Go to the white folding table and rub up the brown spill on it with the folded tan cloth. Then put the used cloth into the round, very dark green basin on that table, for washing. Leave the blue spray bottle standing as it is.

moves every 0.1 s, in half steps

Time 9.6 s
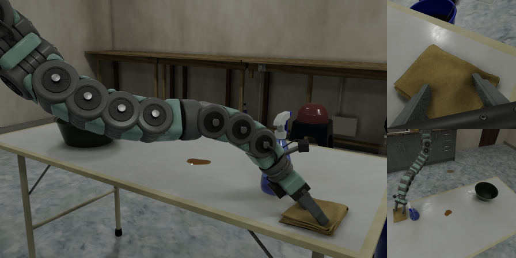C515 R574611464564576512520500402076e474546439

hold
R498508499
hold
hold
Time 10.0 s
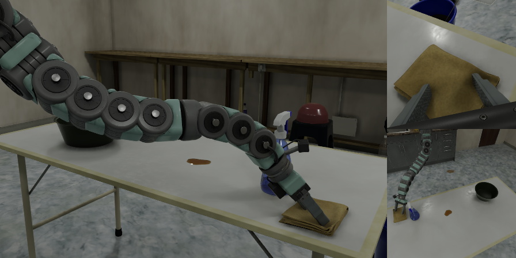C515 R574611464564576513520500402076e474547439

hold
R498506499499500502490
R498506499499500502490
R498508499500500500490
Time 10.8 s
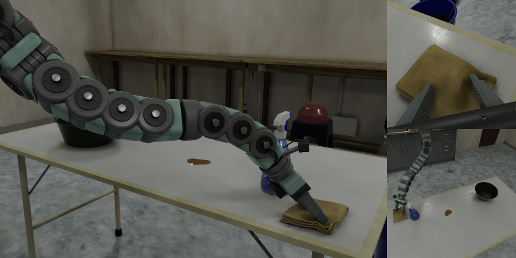C515 R574611465564576513520500402066e474547439

R496508498499500502490
R497506496499500502490
R497506496499500502490
R497508496499500502490
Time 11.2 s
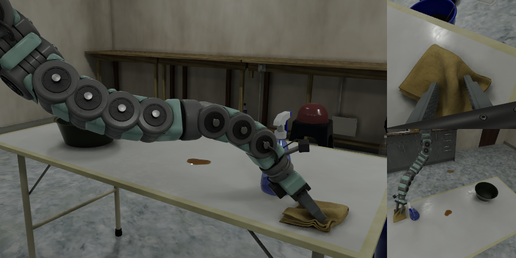C515 R574611464563576513520500402045e475546439

R496508498499500502490
R496506498500500500490
R496506498500500500490
R496508498499500502490
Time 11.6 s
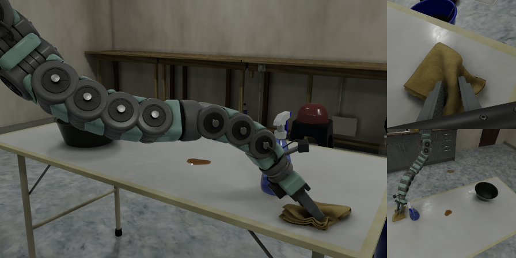C515 R574611464564576513520500402025e474547439

R496508498499500502490
R496506498499500502490
R497508496499500502491
R498508499499500502492
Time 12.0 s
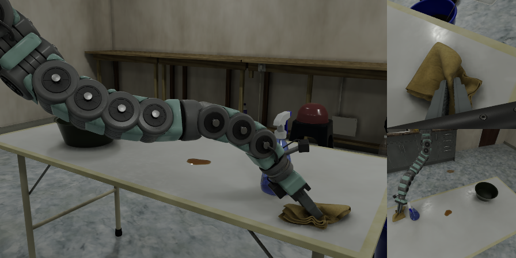C515 R574611464564576513520500402011e474547439

R496506498499500502495
R496506498499500502495
R496508498500500500495
R496504498
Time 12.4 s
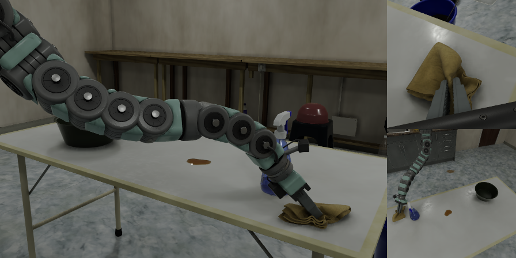C515 R574611464564576513520500402009e474547439

R496492498
R496476500
R488452503496498500500
R478434505494494499500
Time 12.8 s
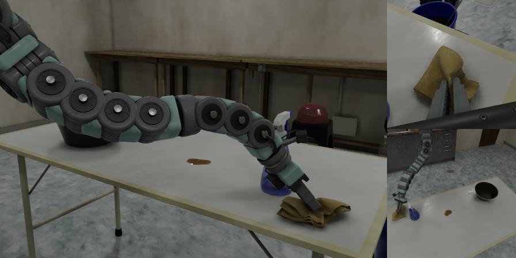C515 R572604464564576512521498402009e473546437

R457424510496490498500
R437422511498486499500
R412440517498484504500e463490435
R397460525501482507500
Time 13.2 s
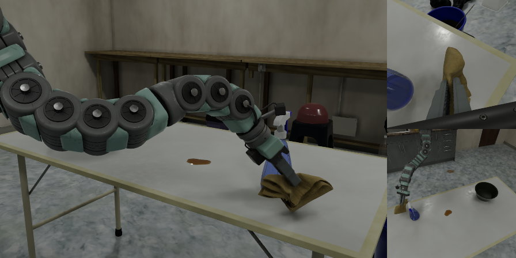C515 R557590467563576516530496405009e467544426

R390480533501480507500
R392490543502480505500
R400490560503478504500
R410486576506476501500
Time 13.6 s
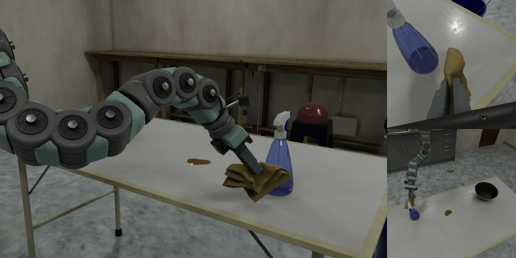C515 R535586478558577526543498410009e457546419

R423484589506476496500
R436482600507476495500
R447488610508476493500
R455496611505478494500e492506545
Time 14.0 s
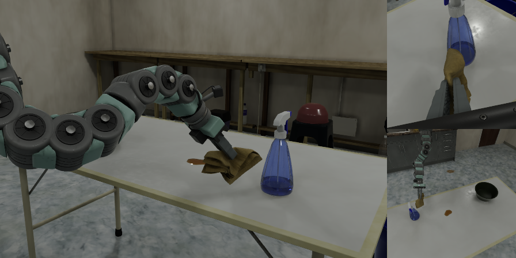C515 R522584498556573539557500418009e452548425

R457506610504480495500
R461512612504482497500
R462520610502482501500
R464520611501482503500
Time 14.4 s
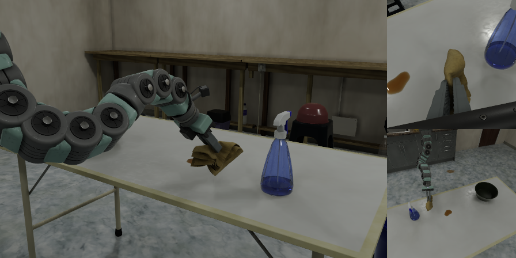C515 R513587522551572547567500426009e451550438

R468518611501482503500
R471512615502482501500
R478508618502484501500
R485506617504484502500
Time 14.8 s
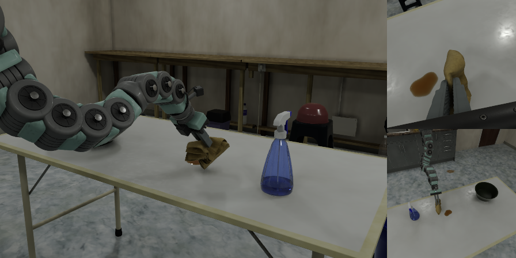C515 R508590543545572552574502433009e450550456

R494508617504484500500
R498514615504486497500
R496530609500488496500
R493548597498488495500
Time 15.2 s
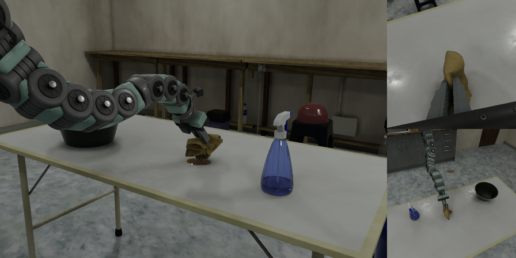C515 R506595570539572558581502442009e448547477

R491564564
R494566530499496497500
R497558505
R500538500501498498500
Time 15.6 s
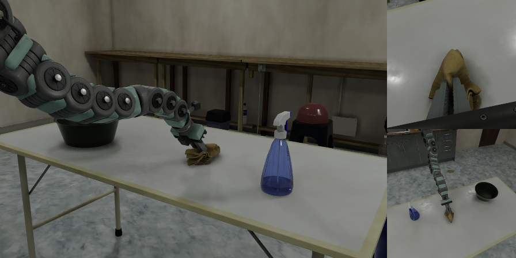C515 R505607576539571558583500444009e445548487

R501522498
hold
hold
hold
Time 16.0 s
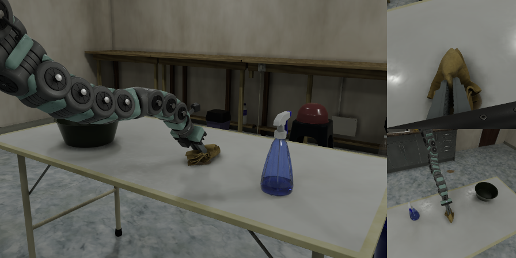C515 R505608576539571559583500444009e444549487

hold
hold
hold
hold
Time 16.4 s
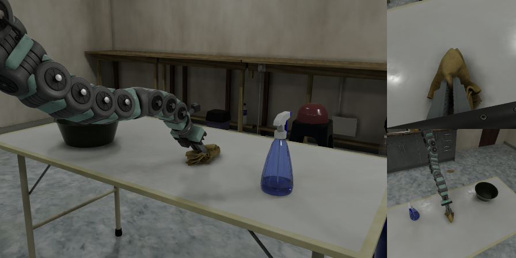C515 R505608576539571559583500444009e444549487

hold
hold
hold
hold
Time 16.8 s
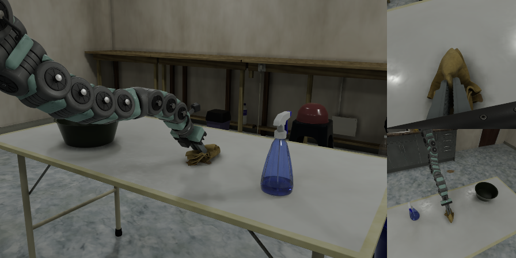C515 R505608576539571559583500444009e444549487

hold
R499508497
R488508503
R473508505
